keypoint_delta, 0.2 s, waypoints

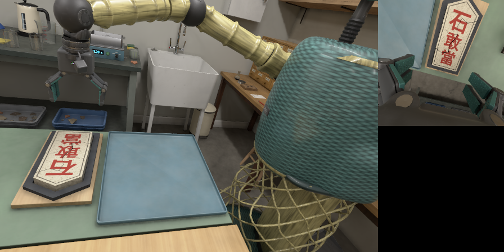R -269 307 577, 0 100 0, -97 0 -24, 112. Camera 1306, 10 49 87, 98 -21 0

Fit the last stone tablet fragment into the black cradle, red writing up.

done
